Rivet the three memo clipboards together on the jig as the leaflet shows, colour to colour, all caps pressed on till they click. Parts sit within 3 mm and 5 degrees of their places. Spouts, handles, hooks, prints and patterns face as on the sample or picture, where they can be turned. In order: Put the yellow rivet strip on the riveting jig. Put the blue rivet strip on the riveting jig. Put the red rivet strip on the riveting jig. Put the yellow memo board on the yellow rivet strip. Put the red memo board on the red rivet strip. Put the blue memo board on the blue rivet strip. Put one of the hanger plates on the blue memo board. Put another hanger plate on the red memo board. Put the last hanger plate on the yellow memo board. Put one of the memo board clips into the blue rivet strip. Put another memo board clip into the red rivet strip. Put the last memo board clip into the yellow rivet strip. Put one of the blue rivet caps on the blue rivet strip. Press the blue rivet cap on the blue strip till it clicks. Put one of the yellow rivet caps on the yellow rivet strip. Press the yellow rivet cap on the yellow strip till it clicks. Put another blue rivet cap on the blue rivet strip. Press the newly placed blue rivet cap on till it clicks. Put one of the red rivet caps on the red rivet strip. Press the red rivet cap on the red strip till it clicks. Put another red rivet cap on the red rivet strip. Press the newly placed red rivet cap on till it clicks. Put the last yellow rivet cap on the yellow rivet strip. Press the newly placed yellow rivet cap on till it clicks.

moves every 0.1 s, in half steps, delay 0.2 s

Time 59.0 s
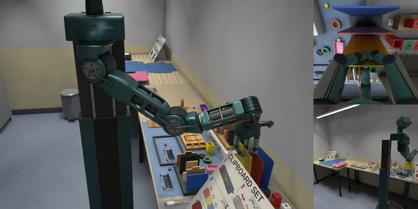C523 R592643466512599502465506407000t500494650i505503651m491505652e519610460

R463502495508500465500
R461506496508500464500
R457510498508500464500
R455512498508500464500
R453512499508500464500
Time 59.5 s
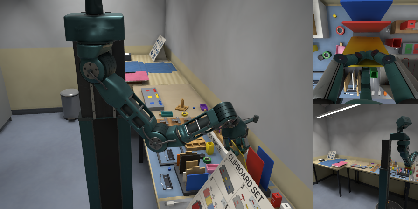C523 R584643464539592508469522408000t500494650i505503651m491505652e501628459

R452512500508502464500
R450512501508504464500
R448510502508504464500
R447508504507504462500
R443506506507506462500
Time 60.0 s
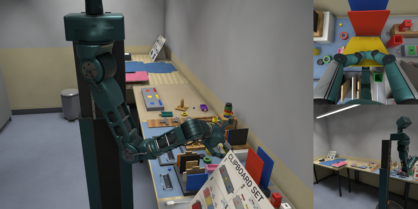C523 R570646465570570513478538410000t500494650i505503651m491505652e475642464

R442504509506508464500
R443502511506508464500
R448502511505508467500
R454500510503508472500
R466500507502506479500
